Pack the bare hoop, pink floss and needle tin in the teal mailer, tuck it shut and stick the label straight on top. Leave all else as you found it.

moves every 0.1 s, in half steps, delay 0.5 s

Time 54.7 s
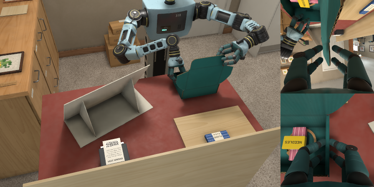C547 R555729492514582444403500475003t519491630i519510630m481510630r481491630e478714534 L603683482416536461540493408021t519519631i519481631m481481631r481519631e655688576

Lt500495500i500505500m500505500r500495500
Lt500495500i500505500m500505500r500495500
L499498506496500499500t500499500i500505500m500503500r500495500
L495500517472504493500t500489494i500516492m500516492r500484492e521508519
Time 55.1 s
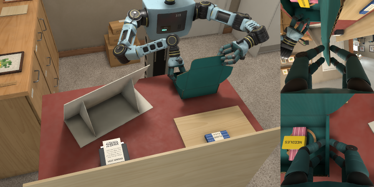C547 R555729492514582444403500475003t519491630i519510630m481510630r481491630e478714534 L603683482416536461540493408009t519512631i519487631m481487631r481513631e655688576

L493504530445508485500t500478486i500531479m500531479r500470479
L491508540425512478500t500471479i500540465m500540466r500460465
L491512544416512474500t500473481i500539466m500538468r500461466
L492514538416512472500
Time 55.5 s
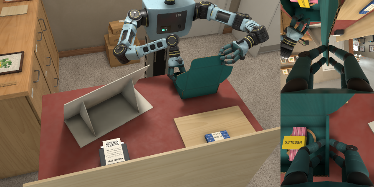C547 R555729492514582444403500475003t519491630i519510630m481510630r481491630e478714534 L603683482416536461540493408000t519508632i519492632m481491632r481508632e655688576

L493518532418510472500
L494520523422510471500t500475483m500537470
L495522519426510470500
L496522515425508468500
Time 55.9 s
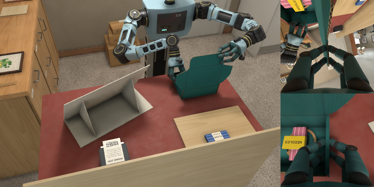C547 R555729492515582444403500475003t519491630i519510630m481510630r481491630e478714534 L601684486417531454534463414000t519505630i519493631m481494630r481507631e662693584

L498524513427506468500
L500526510427504468500
L499528506427502468500
L501528504427500468500
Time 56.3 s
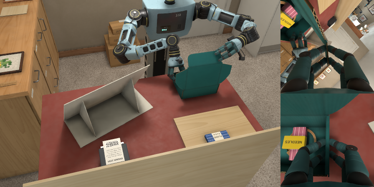C547 R555729492514582444403500475003t519491630i519510630m481510630r481491630e478714534 L600686491418521447520423439000t519505630i519493631m481494630r481506631e666701590

L500528502432500469500
L502520500451498476500
L502512498478498490500i500540465m500538468
L503496493524498508500
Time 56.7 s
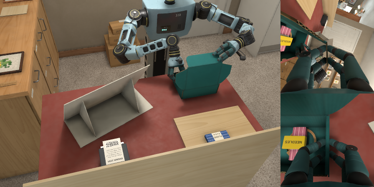C547 R555729492515582444403500475003t519491630i519510630m481510630r481491630e478714534 L600689493419512443503403475000t519505630i519493631m481494630r481506630e667708593

L504480489565500525500
L505468483596498538500
L507466481605496543500
L505474485578494531500r500463469
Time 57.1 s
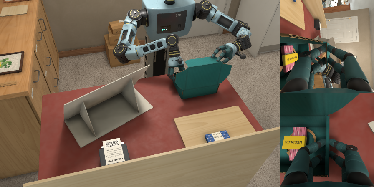C547 R555729492514582444403500475003t519491630i519510630m481510630r481491630e478714534 L600693493420504441488401510000t519505629i519493631m481494630r481506630e666714595

L505486491544496517500
L502494498
hold
hold
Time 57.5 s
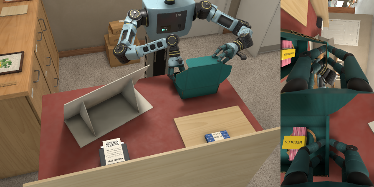C547 R555729492514582444403500475003t519491630i519510630m481510630r481491630e478714534 L600689491418512444502403476000t519505630i519493631m481494630r481506630e666706591

L500498502500498500500
hold
hold
hold
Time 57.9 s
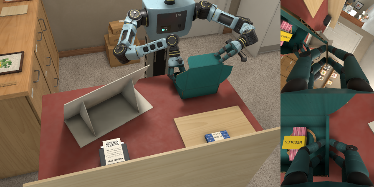C547 R555729492514582444403500475002t519491630i519510630m481510630r481491630e478714534 L601687489418519447512414451000t519506630i519493631m481494630r481506630e665702588

Rt500514494i500477488m500477487r500522488 Lt500487493i500523486m500522487r500478487
Rt500499500i500499500m500499500r500499500 Lt500501500i500501500m500499500r500499500
Rt500498500i500502500m500502500r500498500 Lt500502500i500498500m500498500r500502500
Rt500496500i500504500m500504500r500496500 Lt500504500i500496500m500496500r500504500
Rt500494500i500507500m500507500r500494500 Lt500510500i500490499m500490499r500510499
Rt500493500i500507500m500507500r500493500 Lt500512500i500489499m500490500r500512499
Ri500505500m500505500r500495500 Lt500508501i500492500r500511500
Ri500502500 Lr500505501
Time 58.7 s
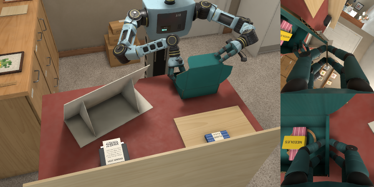C547 R555729492515582444403500475006t519489631i519511631m481511631r481489631e478714534 L601687489418519446513414451000t519507630i519492631m481492631r481507631e665702589

R497490509 L514494510504500501500r500500501
R495472517500502500500e493472493 L543482523515500505500e514482520
R492456526e494462491 L565474537519502505500
R491446530e494456491 L573470546512506500500
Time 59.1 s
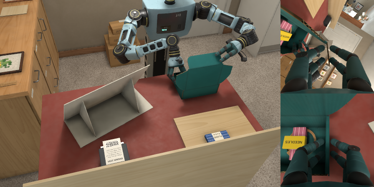C547 R555729492515582444403500475019t519483630i519518631m481517631r481483631e478714534 L601687489418519446513414451019t519518630i519483631m481483631r481517630e665702589

R491444530500498500500e495456493 L565476548498516488500
R490442522500494502500e489450494 L553482548479526475500
R490438510500486502500e489456496 L543486547468536467500
R489430496499474504500 L539488548461540462500
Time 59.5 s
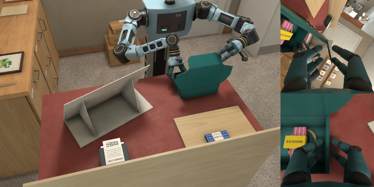C547 R555727493514582444403500475022t519481630i519519631m481519631r481481631e477711533 L605686491418520447514416447022t519519631i519481631m481481631r481520631e667700592

R489424486497464505500 L534488545459542460500
R490422479497458505500 L529492538456542459500
R488422476497456505500 L521494529456542459500
R490424475497454505500 L513496518456542459500
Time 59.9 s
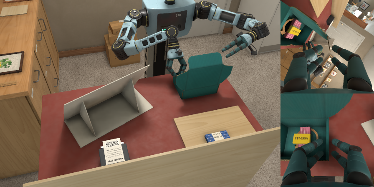C547 R554717498515582444404500474022t519481630i519519631m481519631r481481631e476703532 L616682499415525454503414448022t519519631i519481631m481481631r481519631e669698595

R487430474495456505500 L507496507456540459500
R489434473495456505500 L502498500456540459500
R487438470495456505500 L494498491456540459500
R486438464495456505500 L489502486456540459500
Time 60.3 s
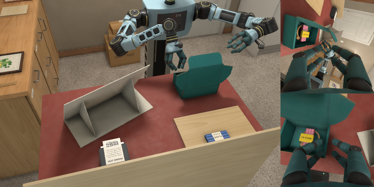C547 R553705495524582447411497455022t519481630i519519631m481519631r481481631e473697532 L622681506413535466473408473022t519519631i519481631m481481631r481519631e668695592

R482444456495456505500 L486504478457540461500
R481454450495456505500 L485504474459540460500
R483466450495456505500 L487504472458540459500
R484480452495456505500 L487506472456540459500
